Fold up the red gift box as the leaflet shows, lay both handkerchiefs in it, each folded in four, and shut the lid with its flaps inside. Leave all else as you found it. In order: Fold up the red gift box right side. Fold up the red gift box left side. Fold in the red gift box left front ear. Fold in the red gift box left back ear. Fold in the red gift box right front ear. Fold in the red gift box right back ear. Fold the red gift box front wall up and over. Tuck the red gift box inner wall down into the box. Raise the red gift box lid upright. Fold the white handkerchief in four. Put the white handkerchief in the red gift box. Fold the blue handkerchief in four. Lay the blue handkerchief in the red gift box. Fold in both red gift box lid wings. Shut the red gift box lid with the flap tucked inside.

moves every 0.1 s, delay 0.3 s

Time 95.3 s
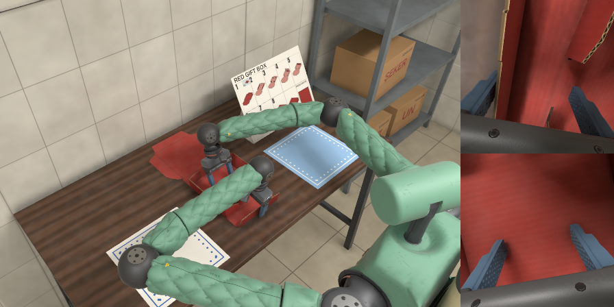C543 R494804535525593473427500432081e603749579 L521803505491599510433486573085e442750407

L498492502505500504500e501494500
L499488502507500507500
L499485502509500508500
L498484503510500509500
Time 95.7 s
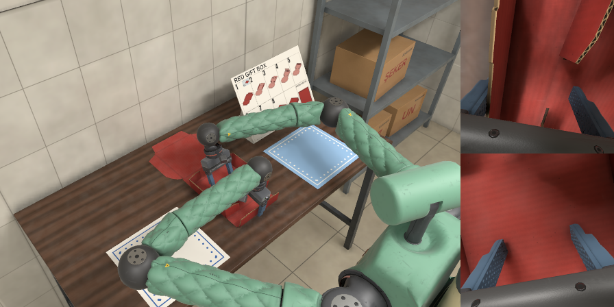C543 R494804535525593473427500432081e603749579 L520803506490599512433485573086e442750407

L497484504511500510500
L496485505511500511500
L494487507512500511500
L493490509512500511500
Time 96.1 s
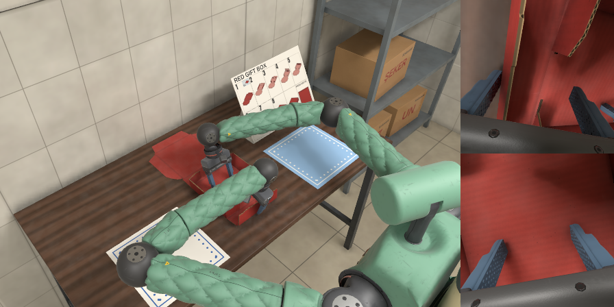C543 R494804535525593473427500432081e603749579 L520798507480596522435470570087e442746406

L491493510513500511500
L491496511513499511500
R503508497 L490498511513499511500
L490499512512500511500e501501502
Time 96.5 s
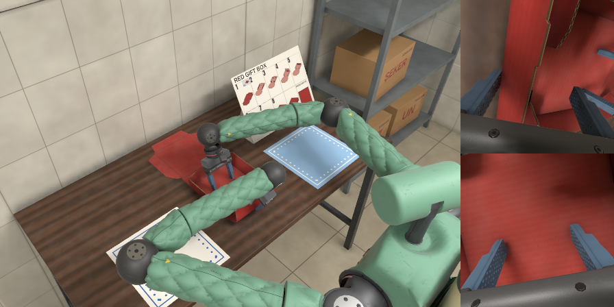C543 R494804535524593474427500432081e603749579 L519793508468588535441452565088e442742406

L489500512512500511500
L490500511511499511500
L492500509510499509500
L494499508508500507500
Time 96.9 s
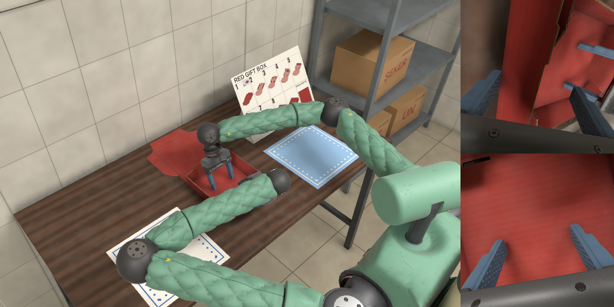C543 R494804535524593474426500432081e603749579 L516792510458578547448437557087e442742406

hold
hold
L495501505
L495501505503499502493
